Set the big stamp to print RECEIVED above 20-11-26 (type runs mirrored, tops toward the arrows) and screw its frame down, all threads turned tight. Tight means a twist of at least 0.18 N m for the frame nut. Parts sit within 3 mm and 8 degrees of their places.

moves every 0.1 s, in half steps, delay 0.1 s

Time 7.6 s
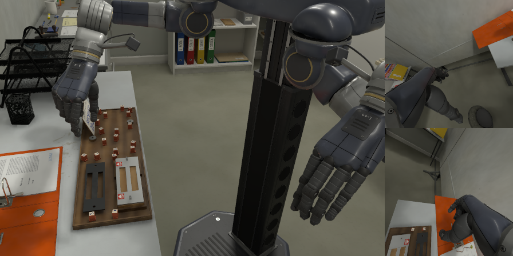C532 R443601415499600500479500402030t515516624i515577625m506544574r490540566l479539559e430562512 L553586348500600500580500560096t515512623i521394624m504394625r487393622l472396602e614598378

R477560608500424498500t500508500i500493500
R477562608500424498500t500508500i500495500e532570576
R476562609500424500500t500501499i500496499e533556558
R478562610502424500500t501514496i502483495m500500498r500500498l500500498e528544542
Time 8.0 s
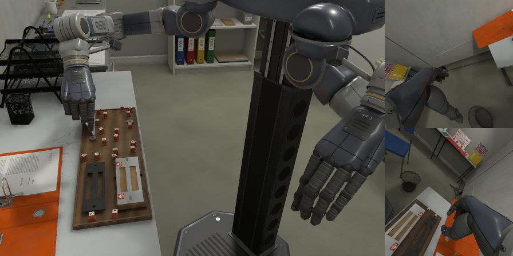C532 R438615438500600499535500406015t515525624i515568625m506544574r490540566l479539559e435580535 L553586348500600500580500560096t515512623i521394624m504394625r487393622l472396602e614598378

R478562610502424499500t500501500i500499500m500500499r500499500l501500500e522532528
R479562608502424499500t501515497i502488497m500500498r500500499l500500499e514518518
R479562608502424499500t499495502i498508503m500500501r500500501l500500501
R478562610504422499500t500505499i500496499r500501500
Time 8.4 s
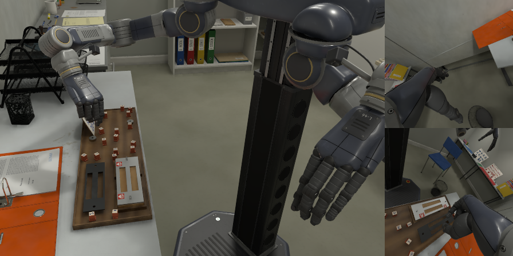C532 R433628462499600498580500440001t516534623i517558623m506544573r490540565l479539559e441588543 L553586348500600500580500560096t515512623i521394624m504394625r487393622l472396602e614598378

R478562610504422501500t499493502i498508502r500500501e497474512
R478560610504424501500e488444514
R476560611504424501500e487440509
R476560611502424500500e492458506
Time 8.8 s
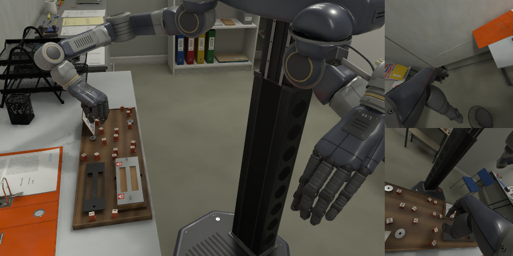C532 R428642485500600499600500494009t515530624i515564625m506544574r490540566l478539559e441584546 L553586348500600500580500560096t515512623i521394624m504394625r487393622l472396602e614598378

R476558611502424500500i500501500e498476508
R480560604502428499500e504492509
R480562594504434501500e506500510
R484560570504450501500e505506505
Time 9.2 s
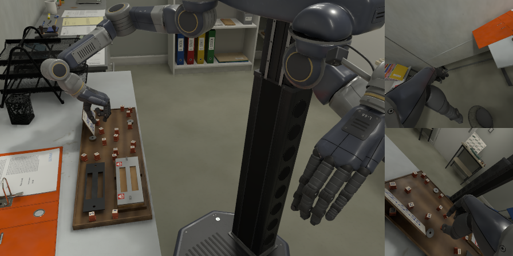C532 R423656508501600499588500547011t515528624i515565625m506544574r490540566l478539559e442578549 L553586348500600500580500560096t515512623i521394624m504394625r487393622l472396602e614598378

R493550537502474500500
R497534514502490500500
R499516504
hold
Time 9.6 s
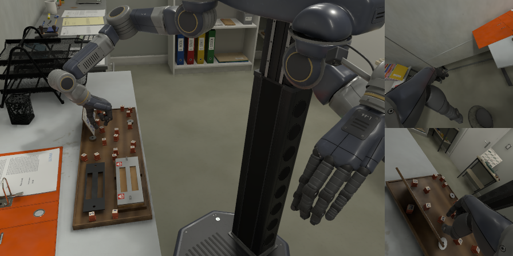C532 R421665516501600499578500563011t515528624i515565625m506544574r490540566l478539559e443581550 L553586348500600500580500560096t515512623i521394624m504394625r487393622l472396602e614598378

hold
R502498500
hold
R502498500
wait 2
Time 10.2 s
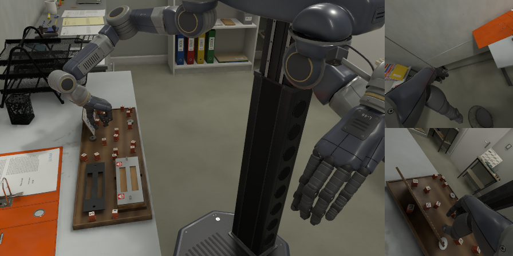C532 R422665515501600500578500563011t515528624i515565625m506544574r490540566l478539559e442581549 L553586348500600500580500560096t515512623i521394624m504394625r487393622l472396602e614598378

R502482499
R504466491498502500500
R507466456494506499500
R515476419493510494500e479502462
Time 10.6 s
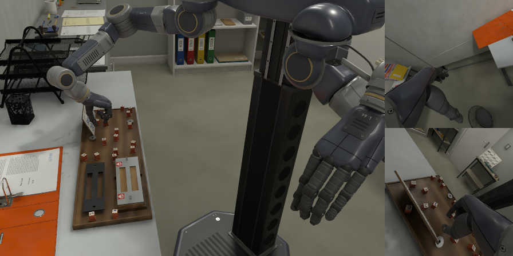C532 R422661513501600499579500562011t515528624i515565625m506544574r490540566l478539559e442579550 L553586348500600500580500560096t515512623i521394624m504394625r487393622l472396602e614598378

R517488393490512491500e475516444
R517494385487514493500e477524438
R520498383487514493500e480524435
R522498382487514493500e483526430
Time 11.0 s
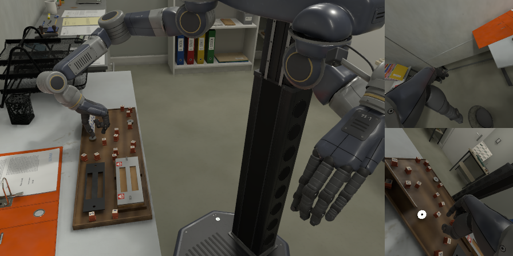C532 R426658489506599491584500554011t515528624i515565625m506544574r490540566l478539559e438582539 L553586348500600500580500560096t515512623i521394624m504394625r487393622l472396602e614598378

R520498381485514492500e487520431
R520498383485514494500
R520498383485514494500
R522498384485514494500e498518427
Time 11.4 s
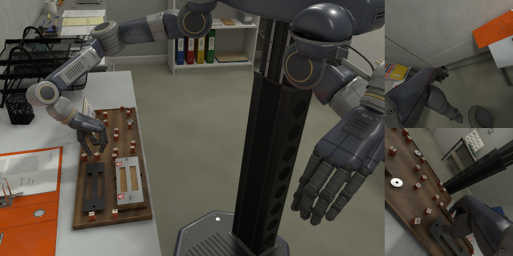C532 R430658462510598481589500545011t515528624i515565625m506544574r490540566l478539559e434587524 L553586348500600500580500560096t515512623i521394624m504394625r487393622l472396602e614598378

R520498383485514494500e501512424
R520498383485514496500e504510420
R520500383485514496500e510510422
R519502385485514496500e515510419
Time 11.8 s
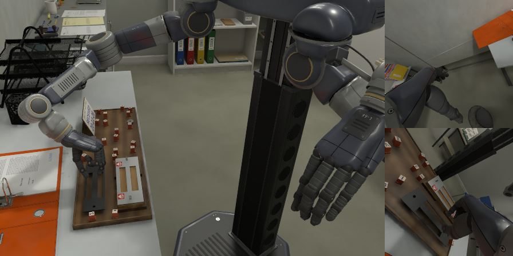C532 R435657435512595470594499535011t515528624i515565625m506544574r490540566l478539559e435590507 L553586348500600500580500560096t515512623i521394624m504394625r487393622l472396602e614598378

R518514399488512497500e520510423
R515526417490508499500e525512428
R511532447e524514446
R506532477498502501500e519510466
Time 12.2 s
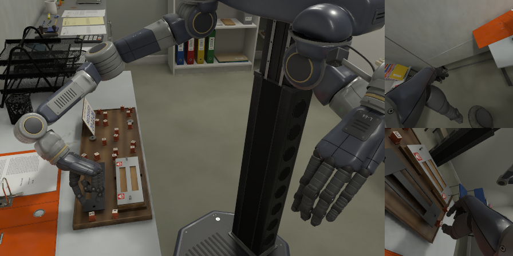C532 R439661414512592462596499528011t515528624i515565625m506544574r490540566l478539559e439593489 L554586347500600500580500560096t515512623i521394624m504394625r487393622l472396602e614598378

R501520494
hold
hold
hold
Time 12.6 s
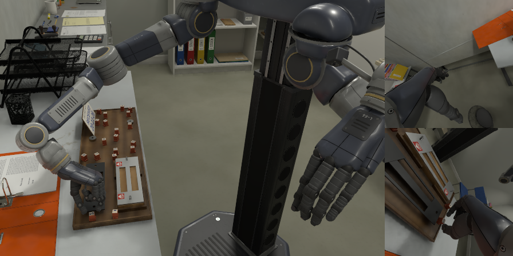C532 R439665412511592461596500527011t515528624i515565625m506544574r490540566l478539559e441594485 L554586348500600500580500560096t515512623i521394624m504394625r487393622l472396602e614598378

hold
hold
R499498504
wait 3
R500516500
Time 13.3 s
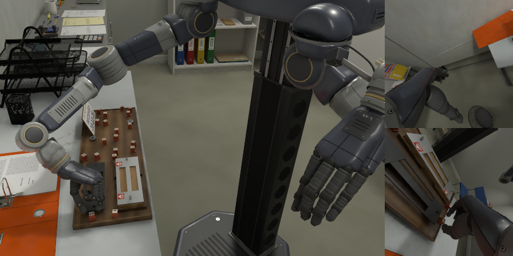C532 R439665412511592461596500527011t515528624i515565625m506544574r490540566l478539559e441594485 L554586347500600500580500560096t515512623i521394624m504394625r487393622l472396602e614598378

R500528498498500500500t500505500i500497500
R502520500i500496500
R501506502t500505500
Rt500505500i500496500
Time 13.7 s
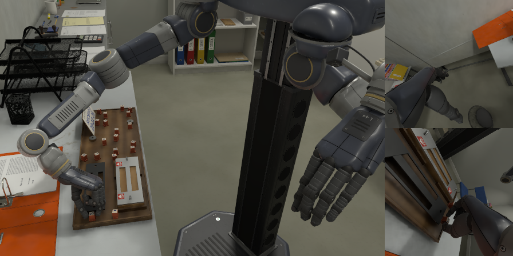C532 R439669412511591461596500527005t515532624i515562625m506544574r490540566l478539559e443596483 L554586347500600500580500560096t515512623i521394624m504394625r487393622l472396602e614598378

Rt500504500i500496500
Rt501500500i500496500
Rt501504499i501497499r500500499
Rt501506498i501495498m500500497r500500497l501500498
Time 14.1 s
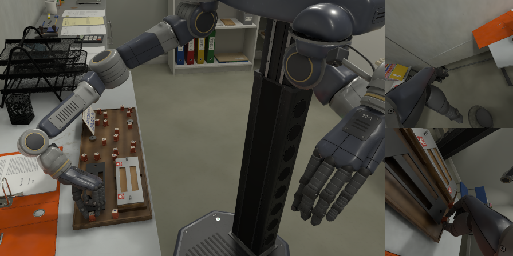C532 R439669412511591461596500527003t515533625i516560626m506544574r490540566l478539559e443596483 L554586348500600500580500560096t515512623i521394624m504394625r487393622l472396602e614598378

R500496502i501496498
R499482506t500508498i500494499m500500497r500500497l501500497
R499464512t500507498m500500497r500500497
R496450522i501494498m500500497r500500497l500500498
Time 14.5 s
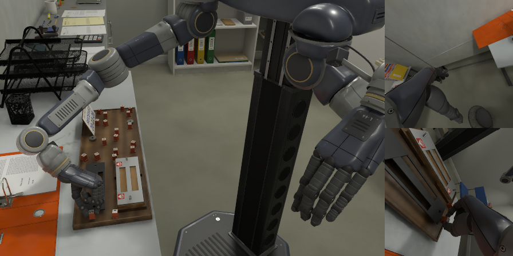C532 R438667412511591461596500527001t515535624i515560626m506544571r490540563l479539557e443595483 L554586347500600500580500560096t515512623i521394624m504394625r487393622l472396602e614598378

R497446528500508500500i501493498m500500497l500501498e474482553
R506464533500530502500e475498589
R516484535499554504500m500500498r500501498e485518616
R524496537500570502500e502528629
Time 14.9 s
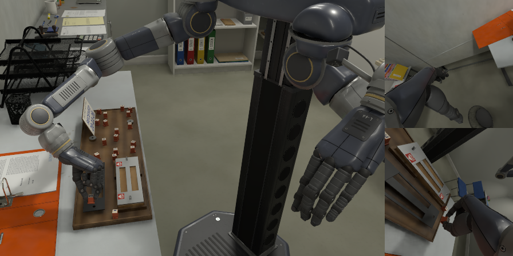C532 R438658418503591460599502512001t515535624i516560626m506544568r490540561l479540555e437593498 L554586347500600500580500560096t515512623i521394624m504394625r487393622l472396602e614598378

R527496538500578502500e515526626
R528496536501582504500e521516613
R528496534501582504500e519502594
R527498532500576502500e520502573
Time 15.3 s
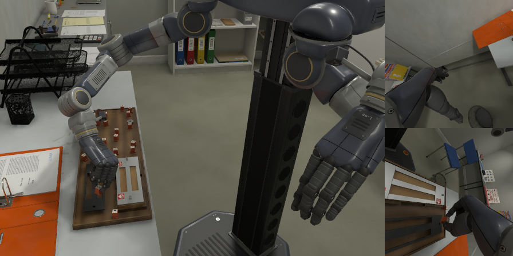C532 R442658426476591467588506454001t515535624i516560626m506544567r490541559l479540554e439598525 L554586348500600500580500560096t515512623i521394624m504394625r487393622l472396602e614598378

R526498529500570500500e532524554
R524498527502568500500e540544537
R520498526504570501500e550560523
R518498527504572501500
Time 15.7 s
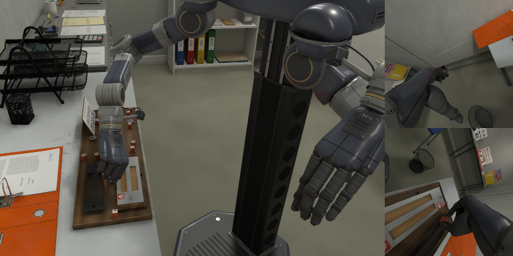C532 R447658433462591485552507415001t515535624i516560626m506544567r490541559l479540554e446603538 L553586348500600500580500560096t515512623i521394624m504394625r487393622l472396602e614598378

R517498529503578503500
R517500531503584503500
R516498533506586501500
R516500535506584500500
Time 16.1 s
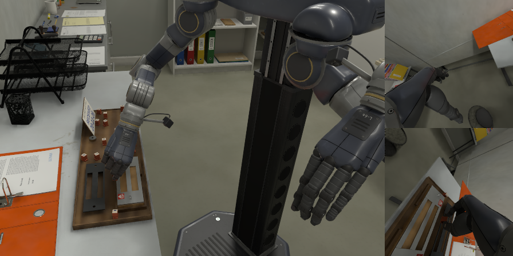C532 R451657440460591510495509401001t515535624i516560626m506544567r490541559l479540554e462620537 L554586348500600500580500560096t515512623i521394624m504394625r487393622l472396602e614598378

R513502536506584500500
R513502536507586498500
R515502539507586496500
R515504539507582496500e536522439
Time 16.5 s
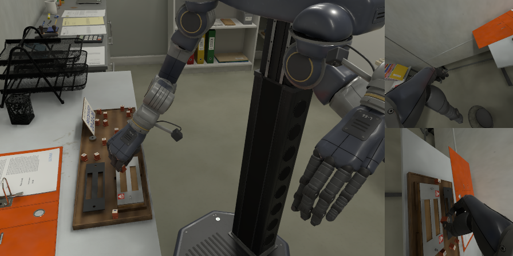C532 R455657448477591534437512424001t515535624i516560626m506544567r490541559l479540554e477633525 L554586348500600500580500560096t515512623i521394624m504394625r487393622l472396602e614598378

R514506535507568498500e511508455
R509506529505554497500
R506506526503546497500e515506475
R506514524502536499500e535512484
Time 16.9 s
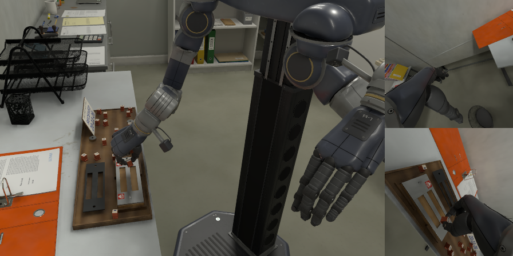C532 R458658454499591542409516463001t515535624i516560626m506544567r490541559l479540554e483636516 L554586347500600500580500560096t515512623i521394624m504394625r487393622l472396602e614598378

R505526522502524499500e538510497
R502524515502514499500e524506502
hold
hold
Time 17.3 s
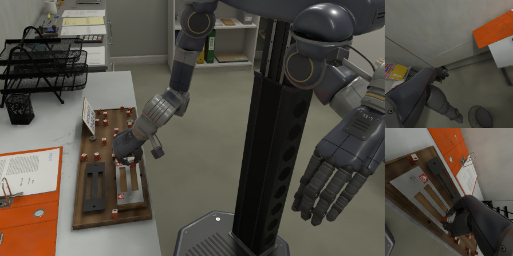C532 R459662458507590543404517479001t515535624i516560626m506544567r490541559l479540554e490638514 L554586348500600500580500560096t515512623i521394624m504394625r487393622l472396602e614598378

R500500502500500502500
R501502502498498508500
R503502503495498513500t501505499r499501499l500501499
R504502501496498509500
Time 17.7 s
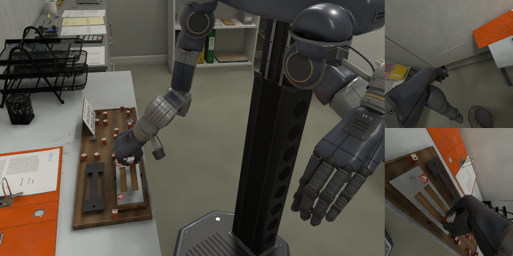C532 R459662458503591542403513478001t515535624i516560626m506544567r490541559l479540554e491638515 L553586347500600500580500560096t515512623i521394624m504394625r487393622l472396602e614598378

R502504500
R498504501500500502500
R495502503
R497502503500500502500
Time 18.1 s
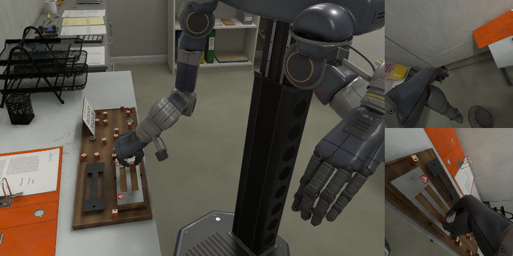C532 R459663457500591541403510477002t515535625i516559626m506544567r490542559l478541553e496639516 L554586347500600500580500560096t515512623i521394624m504394625r487393622l472396602e614598378

R501504502499500506500
R507506506496500515500
R508504508494500525500e655494500
R508500508495500521500e622488498
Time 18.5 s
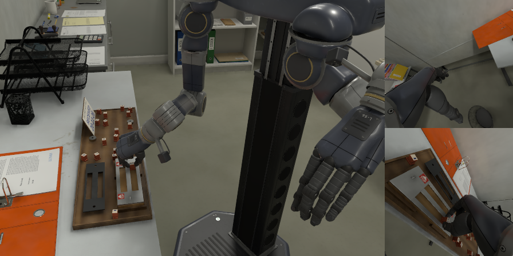C532 R459664458493592539403502477002t515534625i516559626m506544567r490542559l478541553e505639516 L553586348500600500580500560096t515512623i521394624m504394625r487393622l472396602e614598378

Re551492501
R499502504
hold
Ri501495498
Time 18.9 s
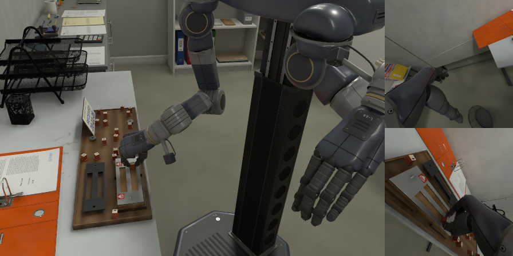C532 R459664459486592538403495477002t515534625i516559626m506544567r490542559l478541553e521638516 L554586347500600500580500560096t515512623i521394624m504394625r487393622l472396602e614598378

Rt500502499i500498499
Rt500499500i500501500
Rt500498500i500502500
Rt500497500i500503500
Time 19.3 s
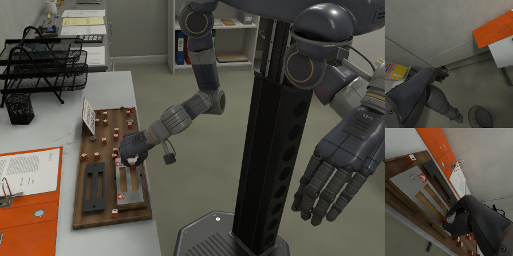C532 R459664459486592538403495477003t515534625i516560626m506544567r490542559l478541553e521638516 L554586347500600500580500560096t515512623i521394624m504394625r487393622l472396602e614598378

Rt500496500i499504500
Rt500496500m500500502r500500502l500500502
Rm500501503r500498503
Rt500499500i500501500m500501504r500497504l501498505
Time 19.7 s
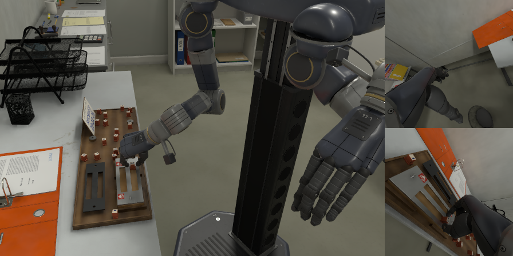C532 R459664459486592538403495477009t515529625i515564626m507544568r490541560l478541554e521638516 L554586347500600500580500560096t515512623i521394624m504394625r487393622l472396602e614598378

Rm500501503r500498503l501498503
R500498502r500500502l501499503
R500486502m500500502r500500502
R501472504l500500502
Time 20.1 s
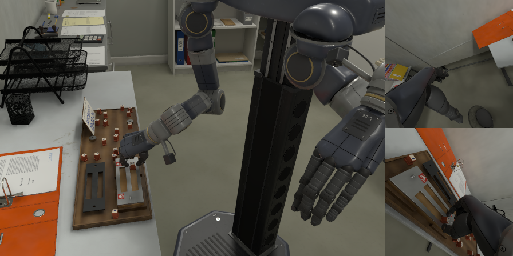C532 R459664459486592538403495477011t515529625i515565626m507545571r490539564l479539558e521638516 L554586347500600500580500560096t515512623i521394624m504394625r487393622l472396602e614598378

R500474515498490500500r500501502
R500486533496478499500m500499501e605468517
R501492546496472499500e626452522
R501494552496470499500t500499500i500501500m500499501e608448523
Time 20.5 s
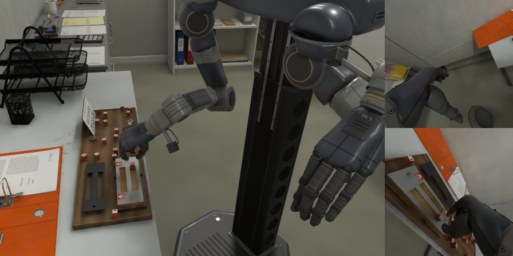C532 R459660463484592534406495467010t515529625i515565626m507544573r490540566l478539560e529635517 L553586347500600500580500560096t515512623i521394624m504394625r487393622l472396602e614598378

R498498555495466497500m500500501e586450534
R497500561495460497500e570446541
R497500567495458497500e554450549
R497500569495458497500
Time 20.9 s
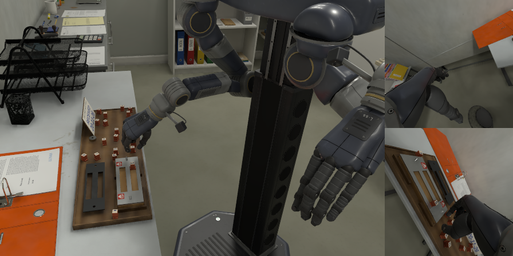C532 R459659475478594525418496442012t515528625i515566626m507544574r490540566l478539560e549624524 L554586347500600500580500560096t515512623i521394624m504394625r487393622l472396602e614598378

R494498564495458497500
R492498562495460495500
R492500562497460495500
R486500562497460495500
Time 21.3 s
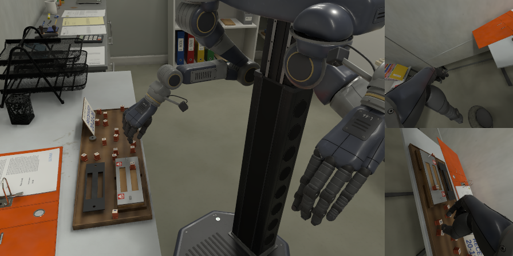C532 R457659488475596514440496420012t515528625i515566626m507544574r490540566l478539560e551617539 L554586348500600500580500560096t515512623i521394624m504394625r487393622l472396602e614598378

R476500560498460493500
R469500558498460493500
R466500559498458493500e435506543
R457500563498452491500e419512541
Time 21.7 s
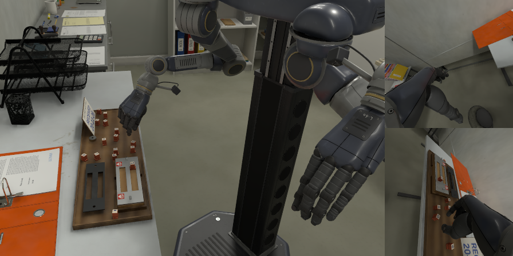C532 R452659500476597505468497405012t515528625i515566626m507544574r490540566l478539560e540614555 L554586348500600500580500560096t515512623i521394624m504394625r487393622l472396602e614598378

R447498569500448492500e395506545
R439498575501444490500e381502544
R434500582502436490500e364500531
R428500587502430490500e350474536
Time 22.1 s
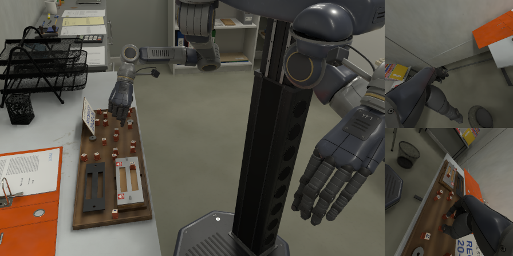C532 R441659516484599496509498400012t515528625i515566626m507544574r490540566l478539560e519616565 L554586348500600500580500560096t515512623i521394624m504394625r487393622l472396602e614598378

R423498590505426489500e344440538
R421498591508426492500
R421500591510426492500
R426502588512426493500
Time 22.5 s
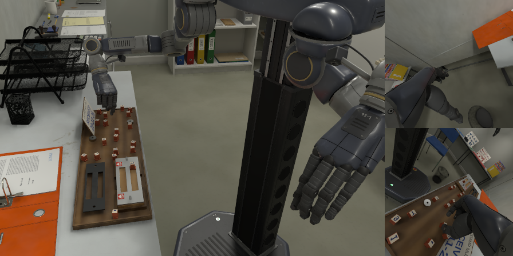C532 R424659535495600493561498421012t515528625i515566626m507544574r490540566l478539560e485605571 L553586348500600500580500560096t515512623i521394624m504394625r487393622l472396602e614598378

R432508582513432497500e382454453
R448520567511446499500e415488443
R476530539507470498500e453504457
R496532517506488500500
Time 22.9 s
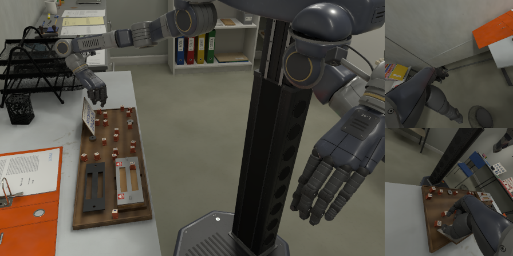C532 R411662550500600497589499455012t515528625i515566626m507544574r490540566l478539560e459595562 L553586348500600500580500560096t515512623i521394624m504394625r487393622l472396602e614598378

R502520509
hold
hold
hold
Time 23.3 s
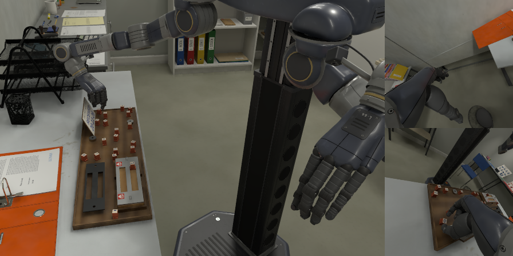C532 R411665552500600500591500458012t515528625i515566626m507544574r490540566l478539560e457596559 L553586348500600500580500560096t515512623i521394624m504394625r487393622l472396602e614598378

hold
hold
R504502501
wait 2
R502514500
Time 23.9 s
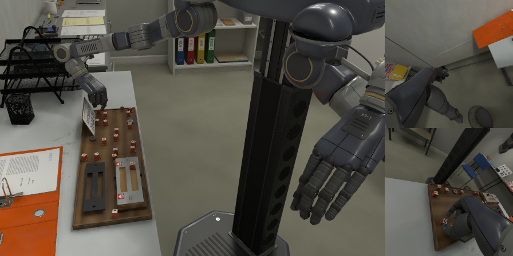C532 R411666552500600500590500457012t515528625i515566626m507544574r490540566l478539560e457596560 L553586348500600500580500560096t515512623i521394624m504394625r487393622l472396602e614598378

R500526500t500506500i500495500
R500518500i500494500
Rt500506500i500494500
Rt500506500i501494500
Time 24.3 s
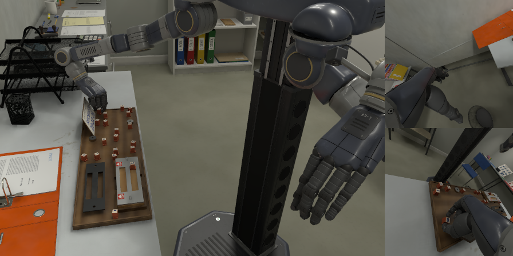C532 R411669552500600500590500457006t515532625i515562626m507544574r490540566l478539560e456597558 L553586348500600500580500560096t515512623i521394624m504394625r487393622l472396602e614598378

Rt500502499i500498499
R502500500t501505498i501494498m500500499r500500499l501500499
R502498500t501506497i501493497m500500497r500500497l501500497
R502482500t501507498i501493498
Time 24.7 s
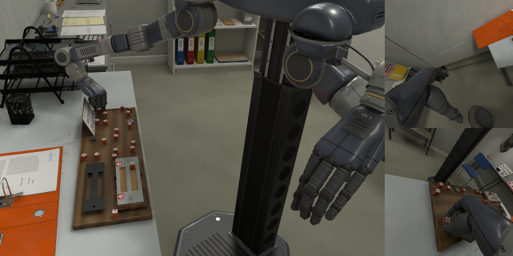C532 R411669552500600500590500457003t515534625i516560626m507544574r490540566l479539560e456597558 L553586348500600500580500560096t515512623i521394624m504394625r487393622l472396602e614598378

R502462500m500500497r500500497
R506440493500506502500t500506499m500500497r500500497l500500498
R514428477500518502500m500500497l500500498e532500529
R530452446500544502500e557532527
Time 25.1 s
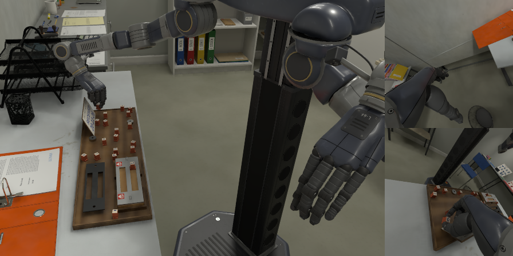C532 R411662551499600500590501456002t515534624i516559625m507544570r490540562l479539557e458595562 L553586348500600500580500560096t515512623i521394624m504394625r487393622l472396602e614598378

R547484415501568502500m500500497r500501498l500501498e582564519
R552498400501580502500
R553498398501582504500
R553500396503582503500
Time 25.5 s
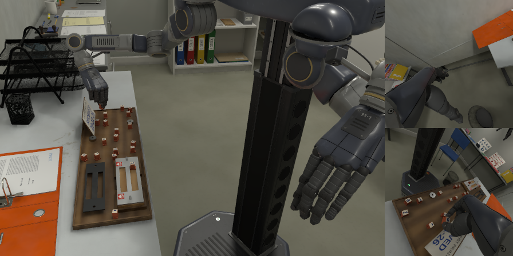C532 R419656535497600503562504421003t515534625i516559625m507544567r490540560l478540554e475607566 L553586348500600500580500560096t515512623i521394624m504394625r487393622l472396602e614598378

R552500396503584503500e598580455
R552500396501582502500e597580436
R551500399502580500500e591572420 L502500500
R544498410502572500500e578560413
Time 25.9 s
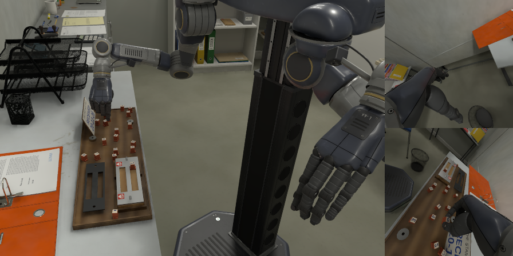C532 R431656513498600507504508400002t515534625i516559625m507544566r490541559l478540554e496624557 L553586348500600500580500560096t515512623i521394624m504394625r487393622l472396602e614598378

R539498419502564500500e568546412
R536498425504562499500e557526440
R535496426504562499500e536502487
R538498425502562499500e519496505
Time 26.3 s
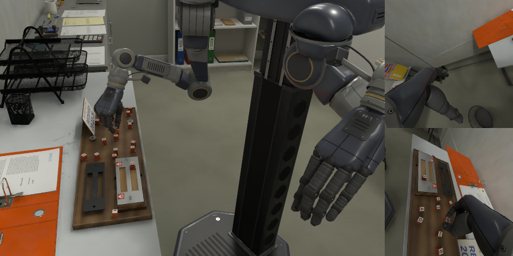C532 R440656494502599510454510412002t515534625i516559625m507544566r490541559l478540554e512634540 L554586347500600500580500560096t515512623i521394624m504394625r487393622l472396602e614598378

R543502420503566497500e500504492
R546502411503572497500e480516464
R547500405503578497500e472526431
R547500405503580497500
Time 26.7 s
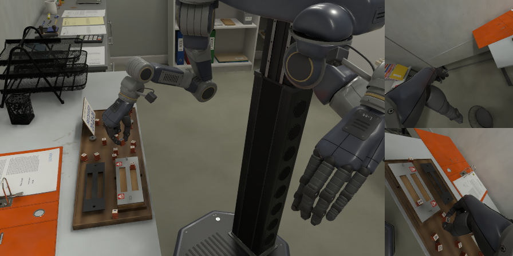C532 R449656476509599510417513446002t515534625i516559625m507544566r490541559l478540554e512635537 L554586348500600500580500560096t515512623i521394624m504394625r487393622l472396602e614598378

R543504414503574497500
R535514428501562496500
R523524458500542498500
R508532492
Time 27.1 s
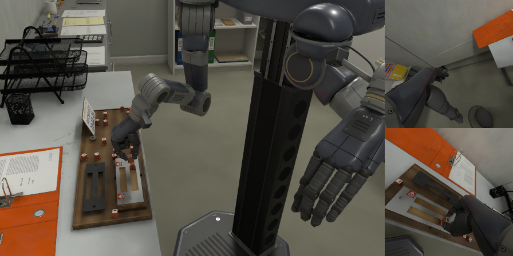C532 R458657456516599505401516497002t515534625i516559625m507544566r490541559l478540554e507639516 L554586347500600500580500560096t515512623i521394624m504394625r487393622l472396602e614598378

R500528506
hold
hold
hold
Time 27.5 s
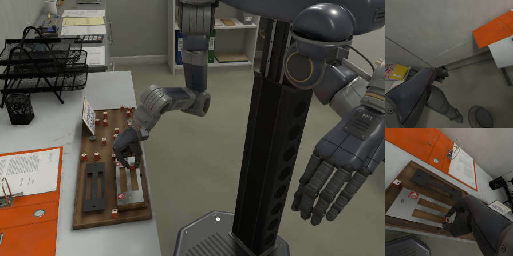C532 R459662455517599504401516504002t515534625i516559625m507544566r490541559l478540554e507639517 L554586348500600500580500560096t515512623i521394624m504394625r487393622l472396602e614598378

hold
hold
hold
R499498504
